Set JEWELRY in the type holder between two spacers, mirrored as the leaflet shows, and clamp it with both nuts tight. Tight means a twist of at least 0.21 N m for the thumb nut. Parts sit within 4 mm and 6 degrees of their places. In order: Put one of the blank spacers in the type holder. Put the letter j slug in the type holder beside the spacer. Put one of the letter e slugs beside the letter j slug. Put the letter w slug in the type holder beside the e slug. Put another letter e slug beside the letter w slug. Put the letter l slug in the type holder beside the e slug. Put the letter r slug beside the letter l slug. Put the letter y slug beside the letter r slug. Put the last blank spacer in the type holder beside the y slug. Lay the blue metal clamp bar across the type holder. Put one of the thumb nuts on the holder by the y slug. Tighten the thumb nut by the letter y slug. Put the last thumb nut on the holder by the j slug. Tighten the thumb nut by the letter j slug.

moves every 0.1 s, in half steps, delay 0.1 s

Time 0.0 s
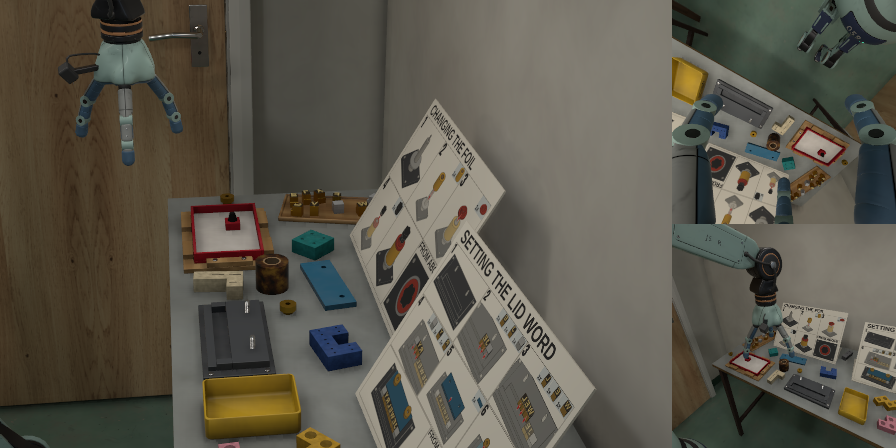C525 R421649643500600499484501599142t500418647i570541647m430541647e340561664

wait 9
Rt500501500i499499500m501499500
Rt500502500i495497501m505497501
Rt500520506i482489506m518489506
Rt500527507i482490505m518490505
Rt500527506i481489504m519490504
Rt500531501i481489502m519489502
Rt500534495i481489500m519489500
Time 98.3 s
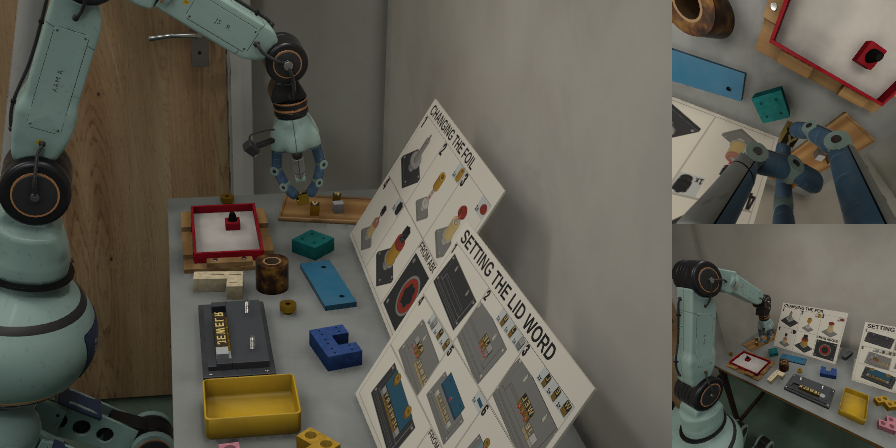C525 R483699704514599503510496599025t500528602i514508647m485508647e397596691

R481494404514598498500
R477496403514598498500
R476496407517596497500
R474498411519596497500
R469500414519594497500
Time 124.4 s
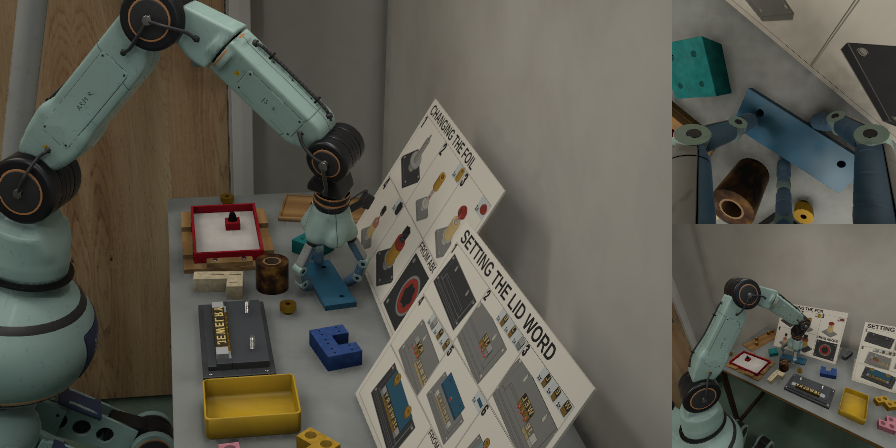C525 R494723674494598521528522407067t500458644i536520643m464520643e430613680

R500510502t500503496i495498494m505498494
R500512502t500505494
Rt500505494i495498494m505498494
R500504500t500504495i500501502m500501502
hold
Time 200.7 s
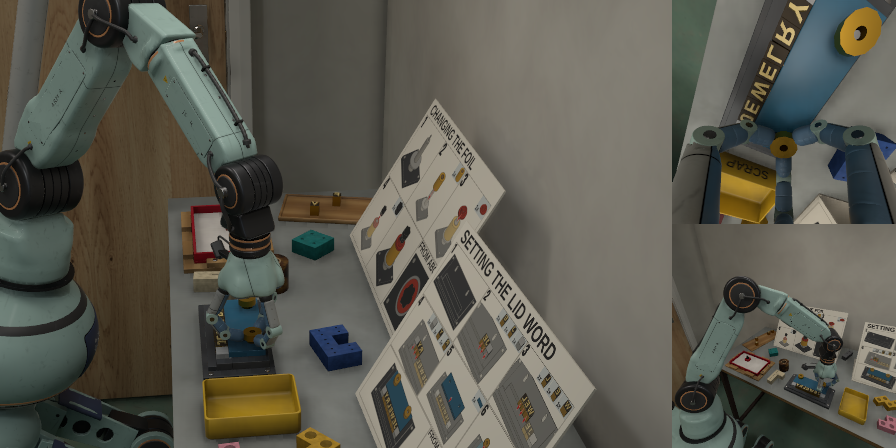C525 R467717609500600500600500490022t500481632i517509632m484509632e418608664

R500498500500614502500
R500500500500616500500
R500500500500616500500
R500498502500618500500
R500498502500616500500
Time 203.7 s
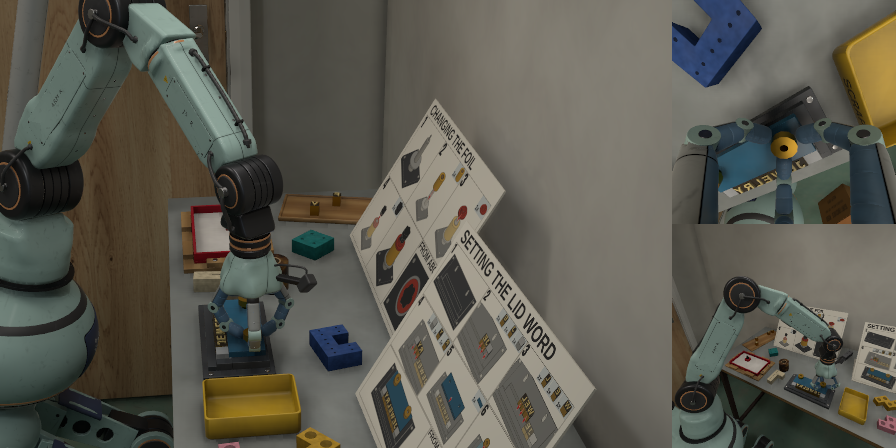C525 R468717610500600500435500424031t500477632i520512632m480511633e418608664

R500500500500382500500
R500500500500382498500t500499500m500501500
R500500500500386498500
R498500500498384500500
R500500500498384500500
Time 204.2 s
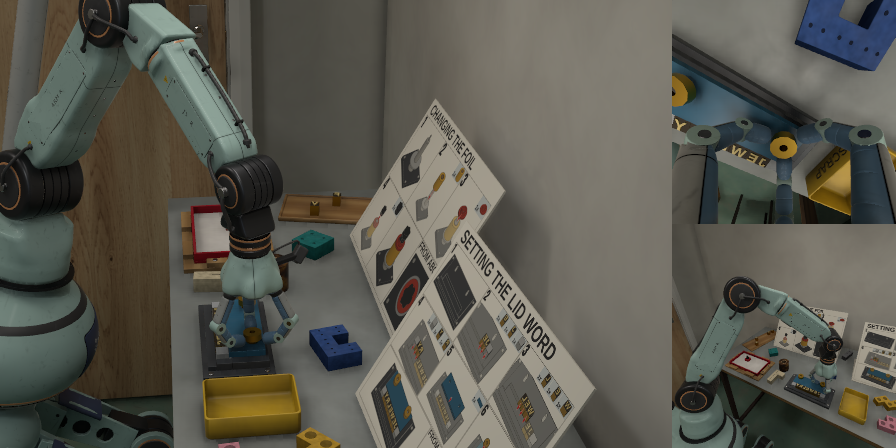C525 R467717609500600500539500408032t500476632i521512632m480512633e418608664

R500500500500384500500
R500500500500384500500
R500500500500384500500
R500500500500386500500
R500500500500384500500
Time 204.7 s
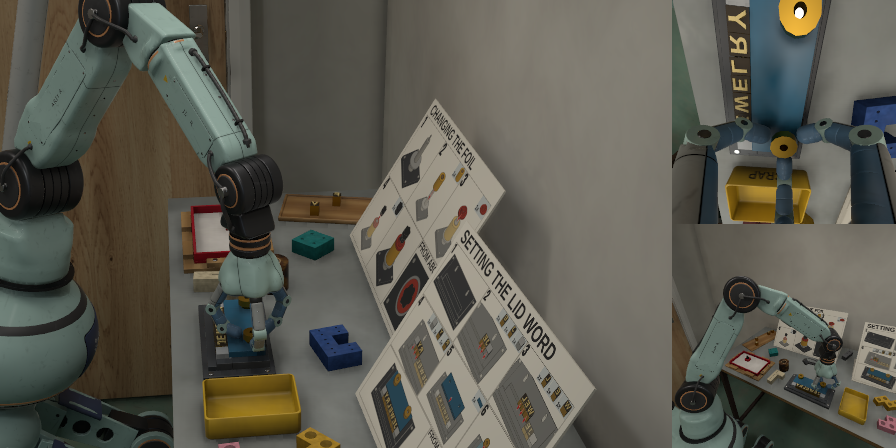C525 R467717609500600500600500494032t500476632i521512632m480512633e418608664

R500500500500384500500
R500500500500384500500
R500500500500384500500
R500500500500384498500
R500500500498384498500
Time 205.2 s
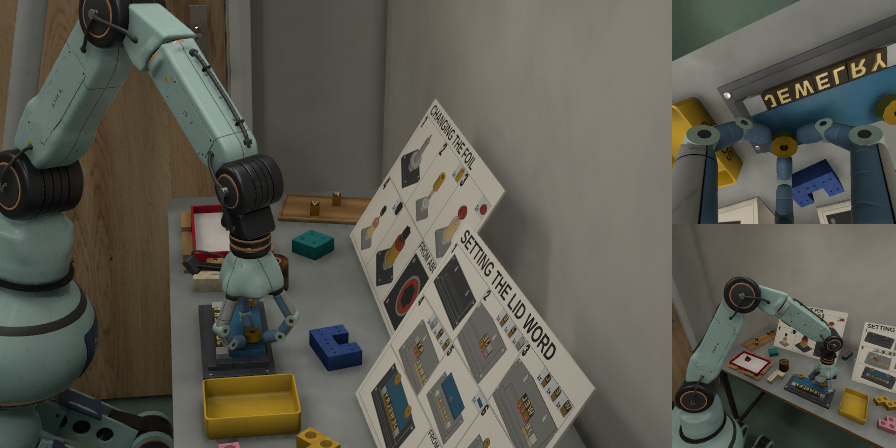C525 R467717609500600501539499592032t500476632i521512632m480512633e418608664

R500500500498384500500
R500500500500384500500
R500500500500394500500
R500500500500434500500
R500500500500476500500
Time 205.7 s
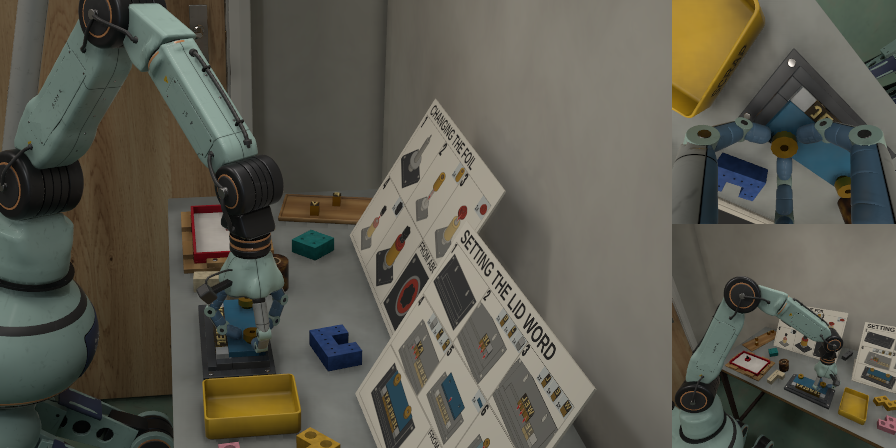C525 R467717609500600500458500591032t500476632i521512632m480512633e418608664

hold
hold
R500500500500504500500t500505501i496498501m504497500
R500500500500514500500
R500500500500548500500t500505500i496497500m504497500
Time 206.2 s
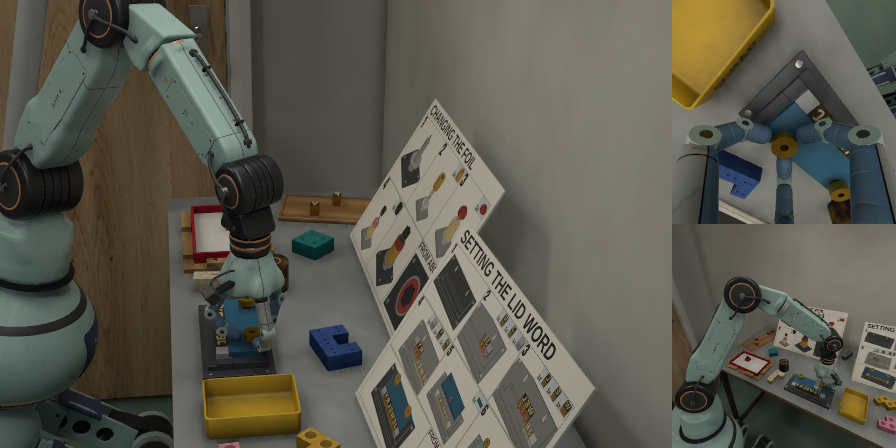C525 R467717609500600500460500592026t500479633i518511633m482511633e418608664

R500500500500582500500t500499499i499499499m501499499
R500500500500604500500t500502497i494497496m505497496
R500500500500614500500t500506496i490495494m509494494
R500500500500616500500t500508496i487494492m511492492
R500500500500616500500
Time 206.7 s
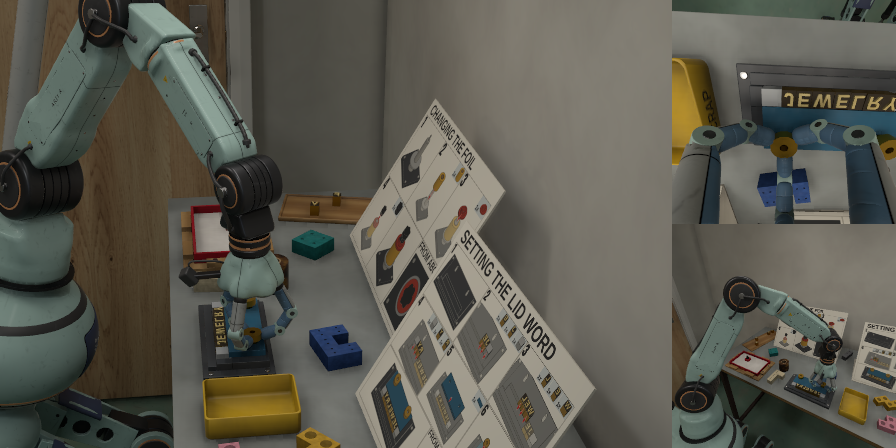C525 R467717610500600500552500585022t500481631i517509632m484510632e418608664

R500500500502616500500m510493493
R500500500502614500500i489496493
R500500500502618502500
R500500500500616502500
R500500500500616500500
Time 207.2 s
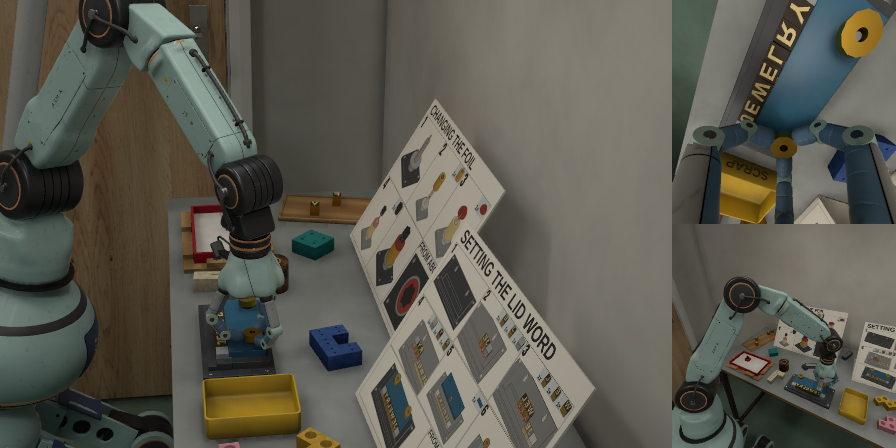C525 R467717610500600500598500480022t500481631i516509632m484510632e418608664

R500500500500616500500
R500500500502616500500
R500500500500616500500
R500500500500616500500
R500500500500616500500
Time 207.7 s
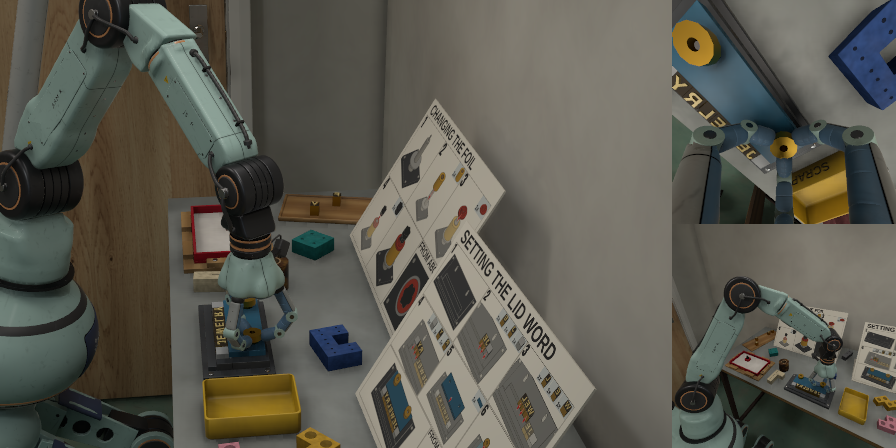C525 R467717609500600500536500407022t500481631i516509632m484510632e418608664

R500500500500618500500
R500500500500616500500
R500500500500618500500
R500500500500616500500
R500500500500616500500
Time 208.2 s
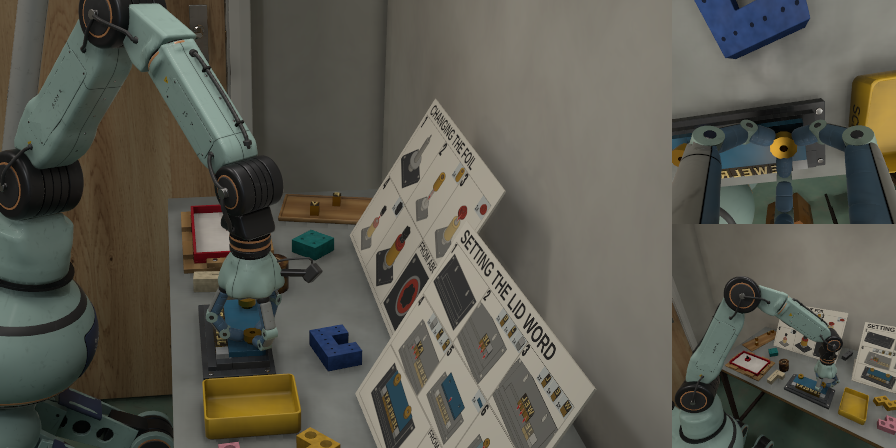C525 R467717609500600500432500426022t500481631i516509632m484510632e418608664

R500500500500618500500
R500500500500618500500
R500500500500616500500m510492493
R500500500502616500500
R500500500502610500500
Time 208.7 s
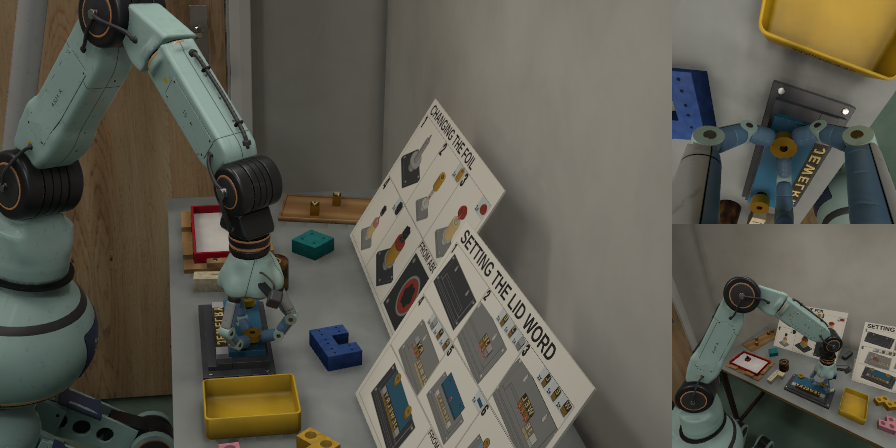C525 R467717609500600500404500529022t500481631i516509632m484509632e418608664

R502500500500568502500
hold
R500498500500502500500
hold
Rt500505497i492497495m508494495
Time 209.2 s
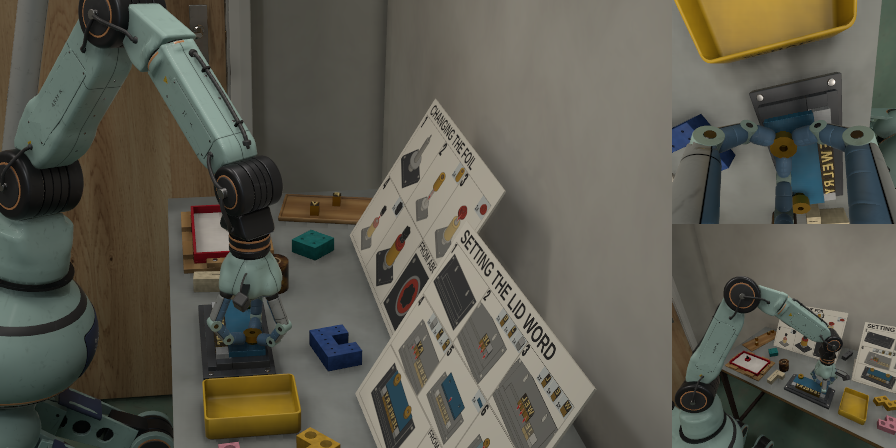C525 R467717609500600500417500556022t500481631i516509632m483509632e418608664

R502500500500496500500t500502499i497499498m503498498
R502500500500488500500t500499500i501500500m499500500
R500500500500454500500t500497500i502501500m497501500
R500500500500418500500t500497500i502501500m498501500
R500500500500398500500
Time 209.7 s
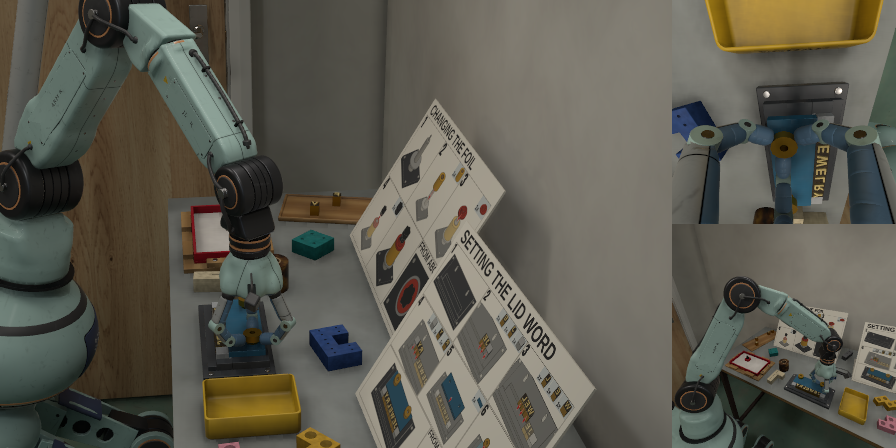C525 R467717609500600500403500524028t500478632i519511632m481510632e418608664

R500500500500392500500
R500500500500386500500t500499500i501501500m499501500
R500500500500388498500t500499501i501501500
R500500500500388498500i501501500
R500500500498388500500
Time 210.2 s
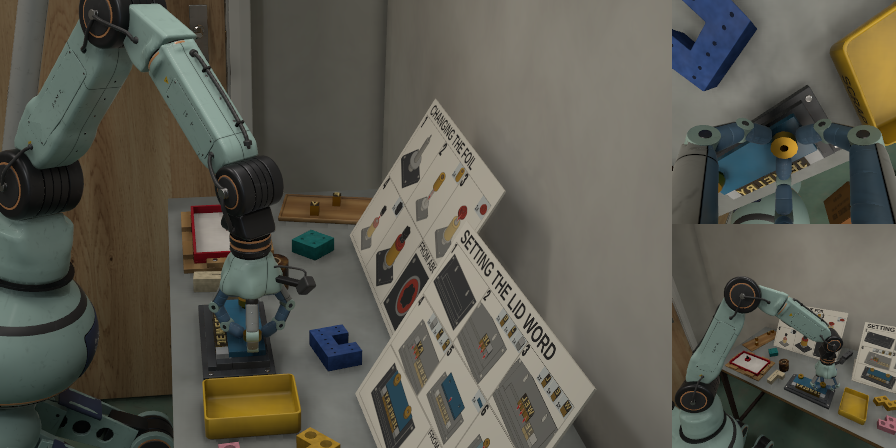C525 R467717609500600500432500427031t500477632i520512632m480511632e418608664

R500500500498388500500i501500500
R500500500500388500500
R500500500500388500500
R500500500500390500500
R500500500500388500500
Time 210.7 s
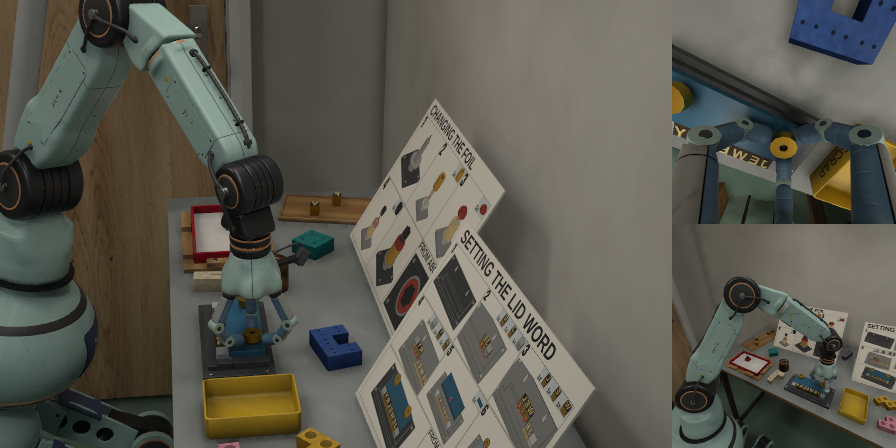C525 R467717610500600500532500405031t500476633i521512632m480511632e418608664

R500500500500388500500
R500500500500388500500
R500500500500388500500
R500500500500390500500
R500500500500390500500
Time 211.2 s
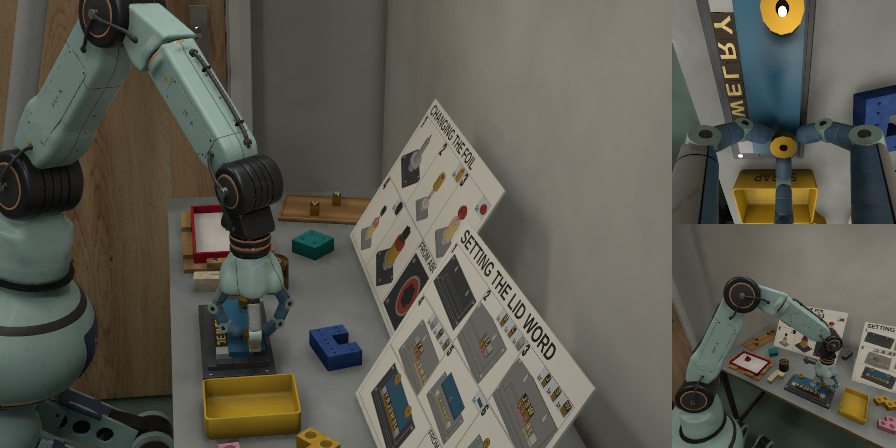C525 R467717610500600500599500483031t500476633i521512632m480511632e418608664

R500500500500388500500
R500500500500388500500
R500500500500386500500
R500500500500388500500
R500500500500388498500
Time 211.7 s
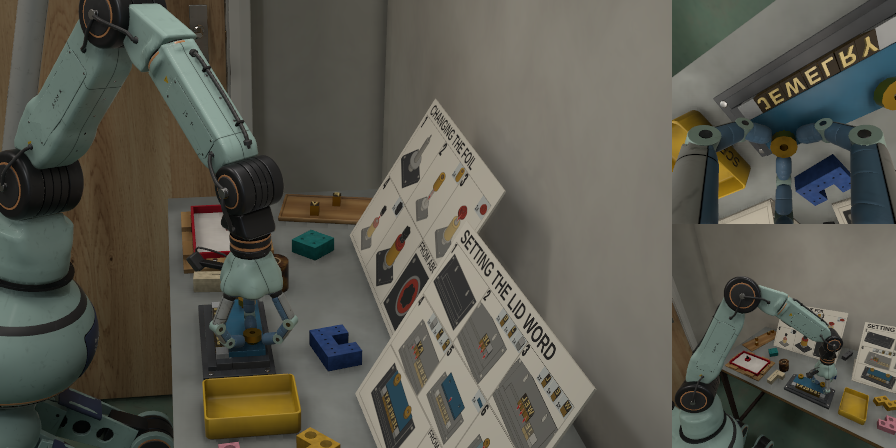C525 R467717609500600500562500579031t500476633i521512632m480511632e418608664

R500500500500396498500
R500500500498434500500
hold
hold
R500500500500500500500
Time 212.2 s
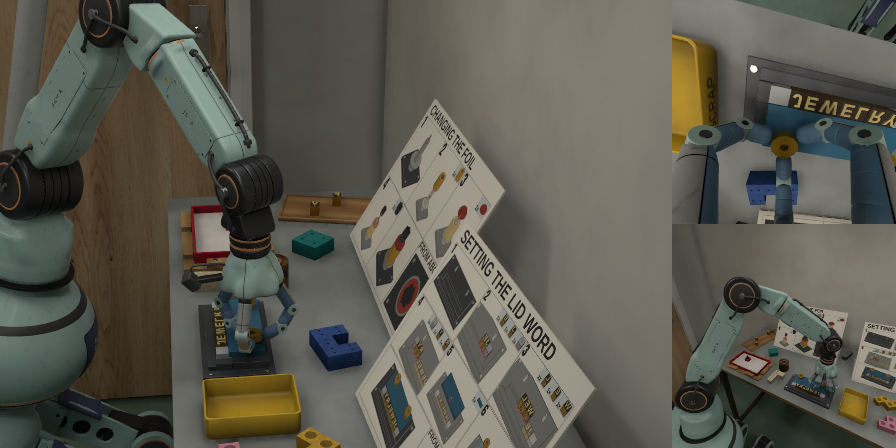C525 R468717609500600500516500599031t500477633i521512632m480511632e418608664

hold
Rt500505500i496498500m504498500
R500500500500504500500
R498500500500514500500t500505500i496498500m504498500
R500500500500546500500t500499500i500501500m504498500
R500502500502582500500t500503497i494497496m506496496
R500502500502600500500t500508495i488493492m511493492
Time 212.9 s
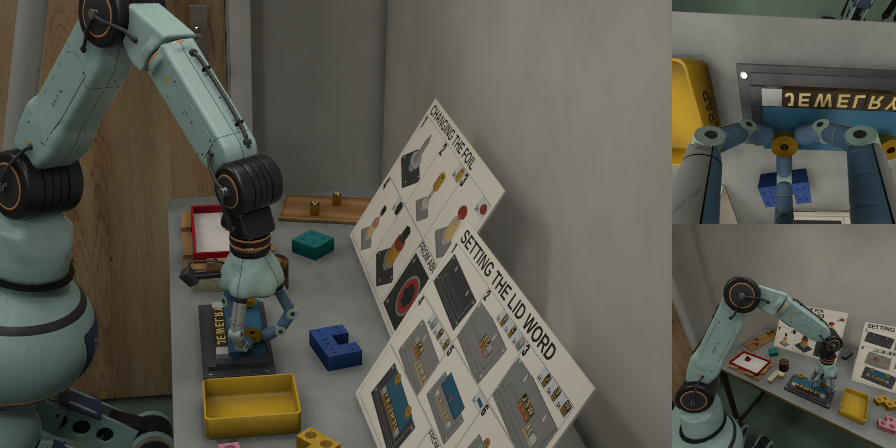C525 R468717609500600500549500587024t500480633i518510632m484510633e418608664

R498500500500608500500t500513492i483490487m516490487
R500498502500608500500
R500498500500608500500i484491489
R500498500502610500500
R500498500502608500500
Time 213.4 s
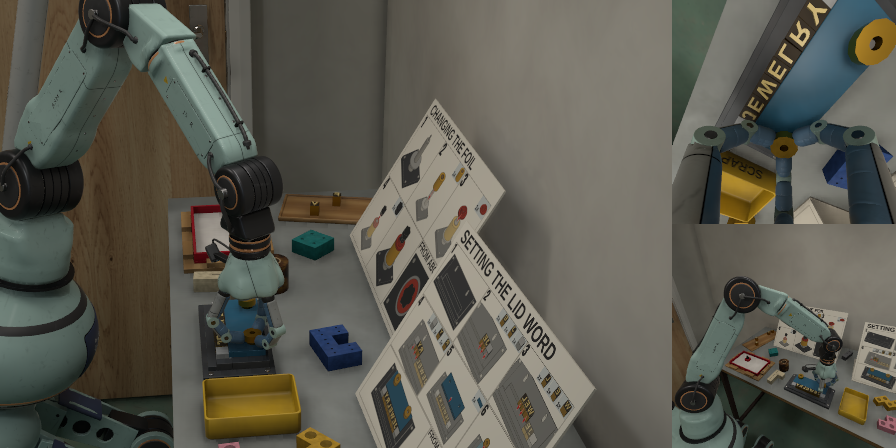C525 R467717609500600500600500503021t500481632i516509631m484509631e418608664

R500498500500610500500
R500498500500610500500
R500498500500608500500
R500498500502608500500
R500498500502608500500
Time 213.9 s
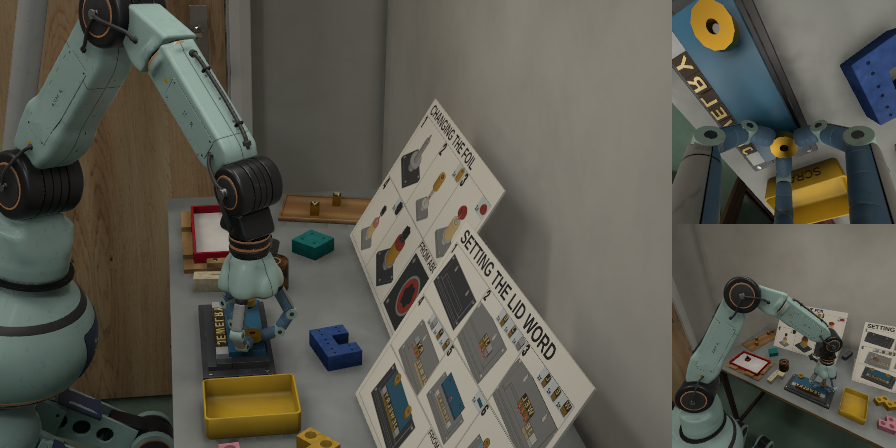C525 R467717609500600500553500415021t500481632i516509631m484509631e418608664

R500498500500610500500
R500498500500610502500
R502498500500610500500
R502498500500610500500
R500498500500604500500
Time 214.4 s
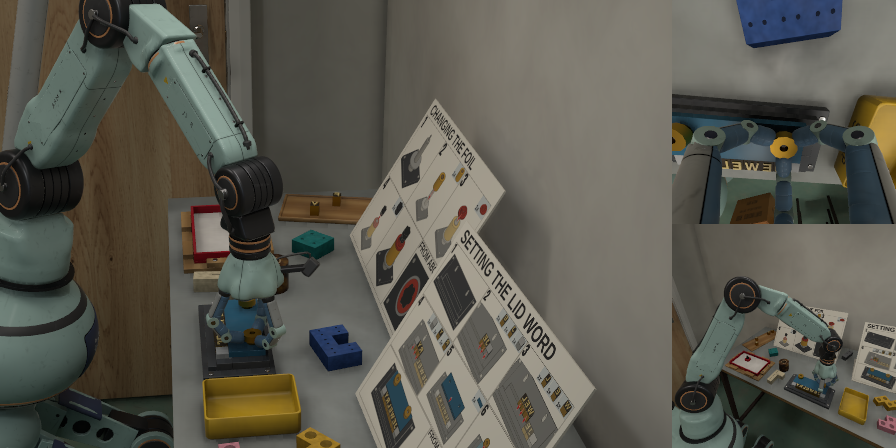C525 R467717610500600500453500412021t500481632i516509631m484509631e418608664

R500498500500580500500
R500498500500554500500
R500498500500542500500
R500498500500540500500
R500498500500540500500
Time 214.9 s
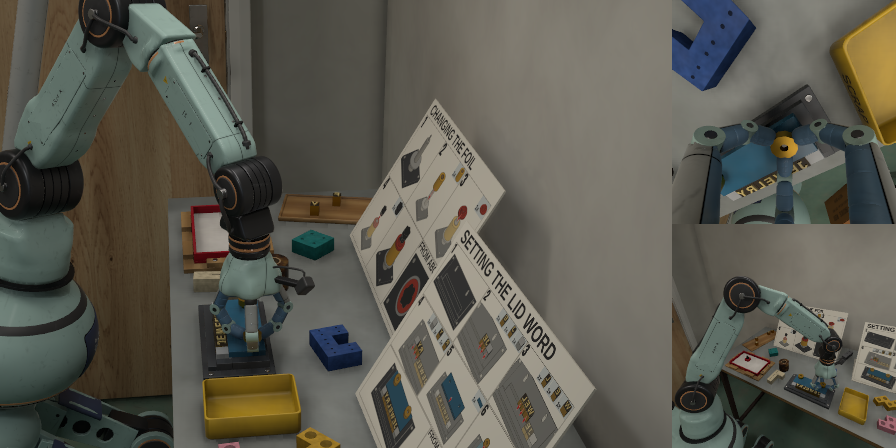C525 R467717610500600500411500454021t500481632i517508632m485510631e418608664

R500498498500538500500
R500498498500528500500m513488489
R500498498500518500500
R500498498500516500500
R500498500500514500500i482495489m513486489
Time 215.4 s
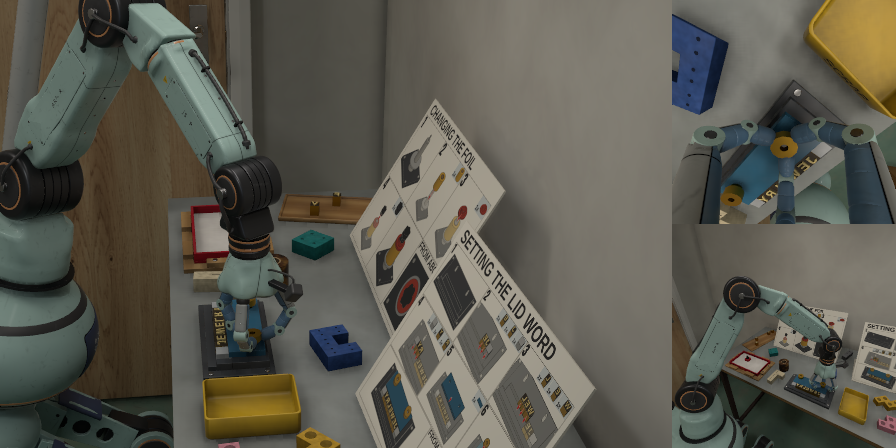C525 R467717609500600500404500473022t500481632i518506631m485512632e418608664

R500500500502514502500
R500500500502514502500
R500498500500514500500i482497489m513485487
R500498500500514500500
R500500500500514500500
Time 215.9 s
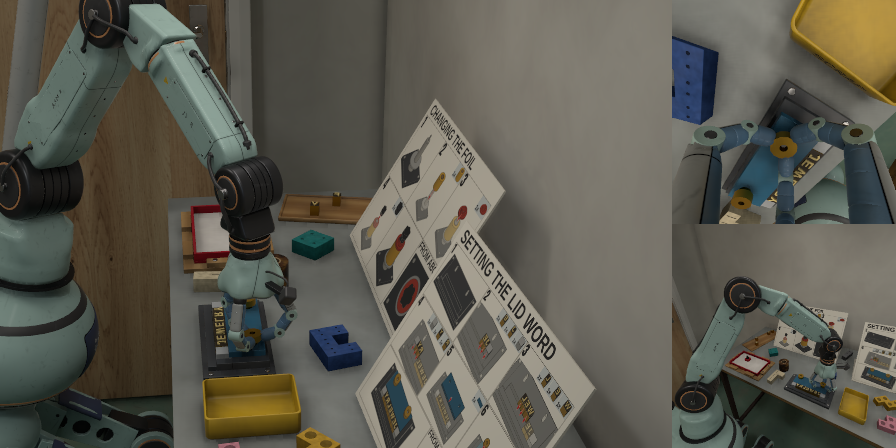C525 R467717609500600500401500485021t500481632i517507631m485510632e418608664

R500500500500514500500
R500498500500514500500i482497489m513486488
R500498500500514500500
R500500500500514500500
R500500500500514500500
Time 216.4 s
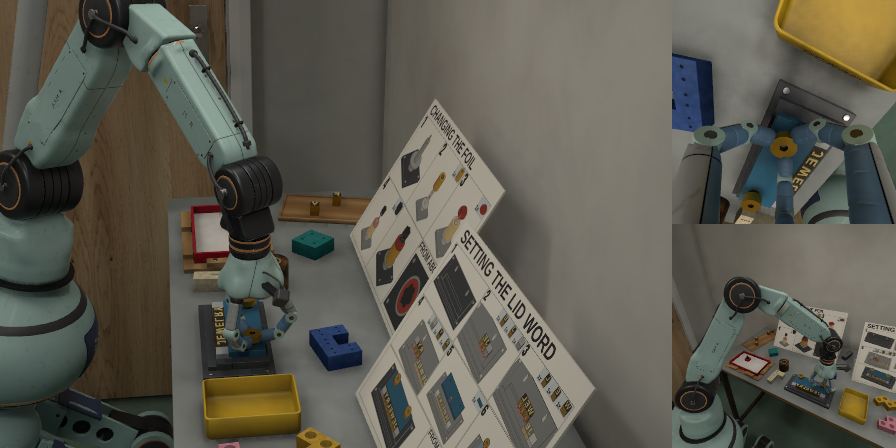C525 R467717610500600500400500499021t500481632i517507631m485510631e418608664

R500500500500516500500
R500500500500516500500
R500498500500514500500m512485488
R500498500500514500500
R500500500500498500500
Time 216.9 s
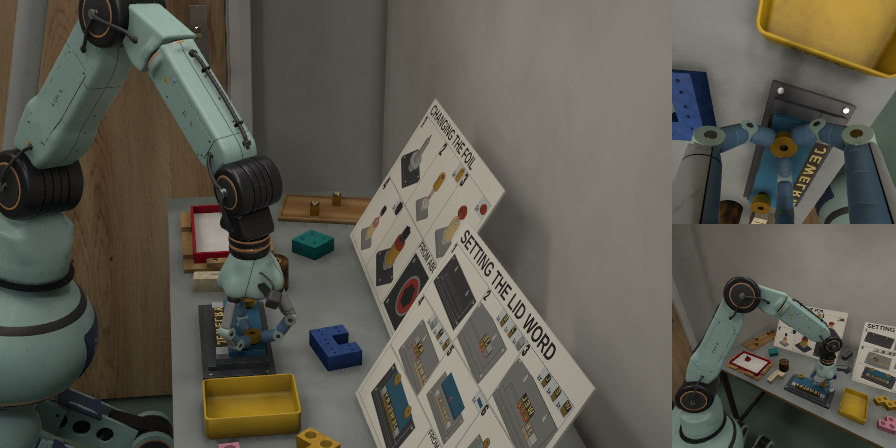C525 R467717610500600500401500510021t500481632i517507631m485510631e418608664

hold
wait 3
R500498500t500509494i486496492m511489491
R500494500t500504498i494499497m504495497
R500478500t500499500i500501500m499500500
R500458500t500497500i502502500m498501500
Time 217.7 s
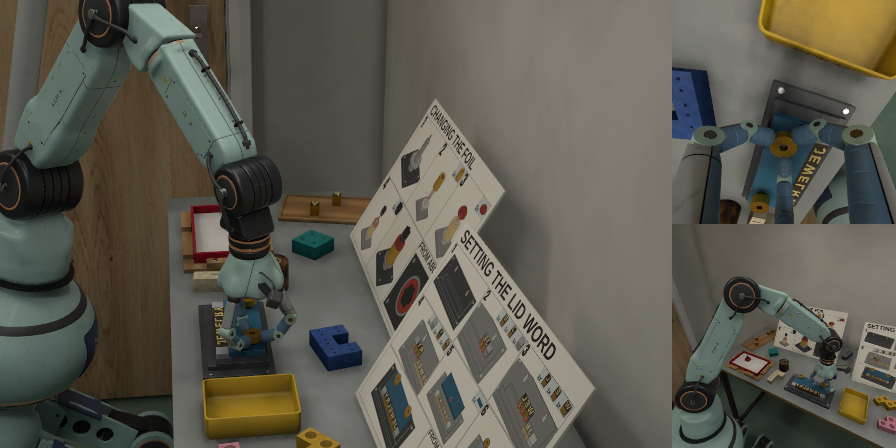C525 R467717610500600500400500507023t500480633i518508632m484510632e417608664

R496428499t500495500i503502499m497502499
R488410498t500487502i513508504m487508504
R480406497t500485509i516510512m484509512
R474416496t500483512
R474432496i509506508m490505508
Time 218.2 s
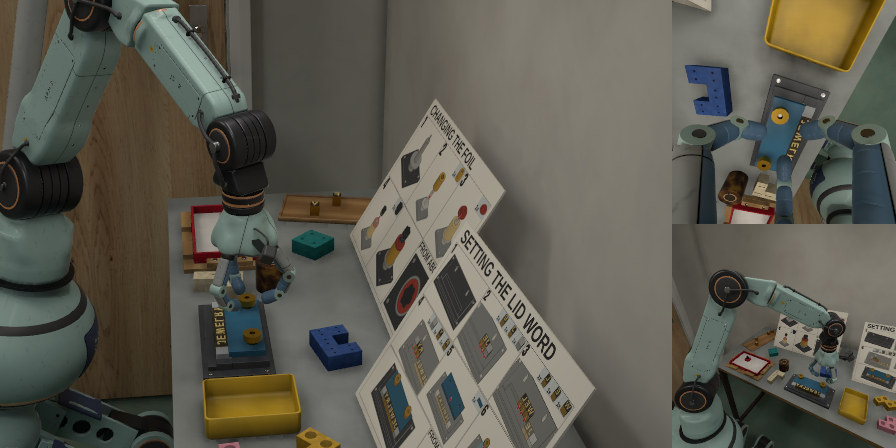C525 R464695609501600500400501507054t500465639i531517640m470518640e409602671

R480452497
R488470498t500497502m497502502
R492480499t500499500
R496490499
hold
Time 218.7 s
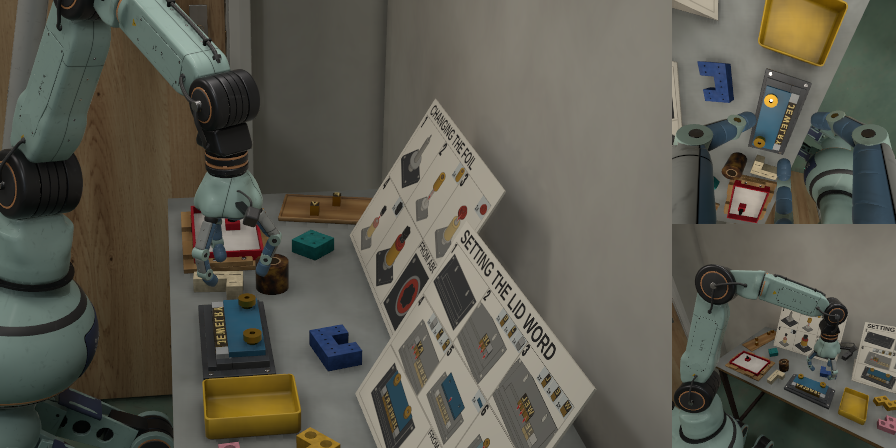C525 R460685609500600500400500507070t500456646i537521645m463522646e406600673

hold
hold
hold
hold
hold
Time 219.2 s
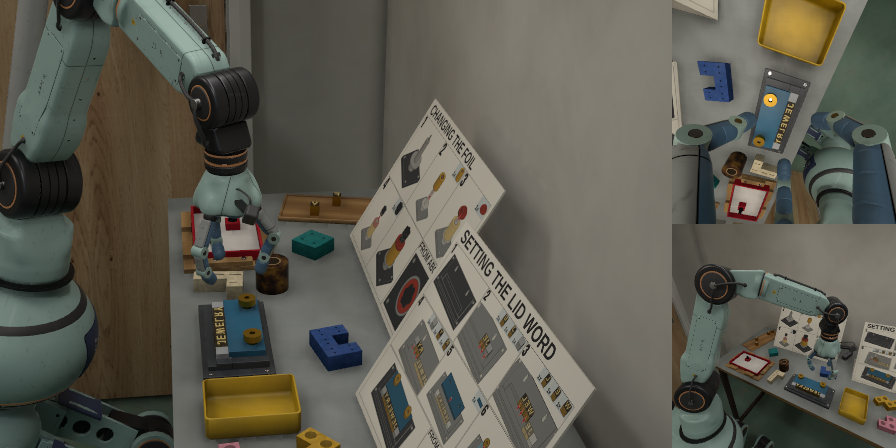C525 R460685609500600500400500507070t500457645i537521645m463522646e406600673

hold
hold
hold
hold
hold
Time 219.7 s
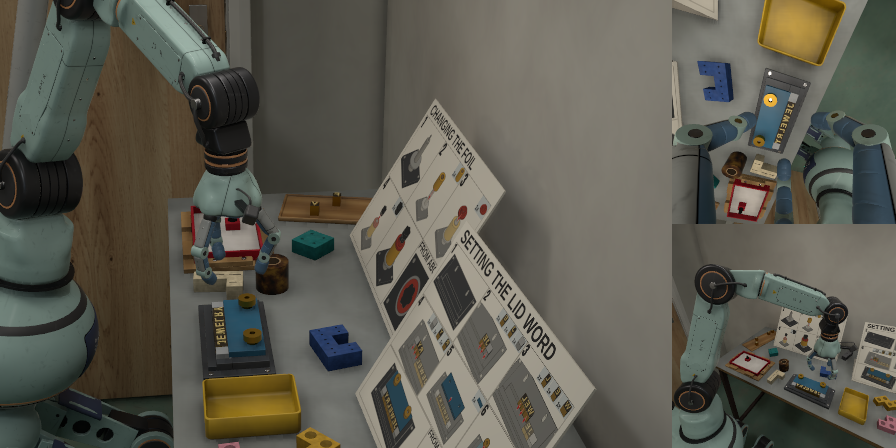C525 R460685609500600500400500507070t500457645i537521645m463522646e406600673

done
